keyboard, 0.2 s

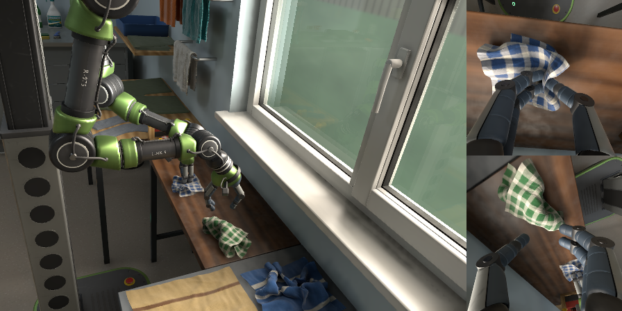R 38 700 946, -1 100 9, -100 0 -9, 47, tips 0 -33 145, 12 32 146, -12 31 147. L -111 804 1230, 1 100 -1, -42 1 91, 0, tips 0 9 145, 12 -8 146, -12 -4 146. Base. Camera 822, 5 48 88, 99 -10 0

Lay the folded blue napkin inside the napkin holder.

L> r10 w1 k2 l1
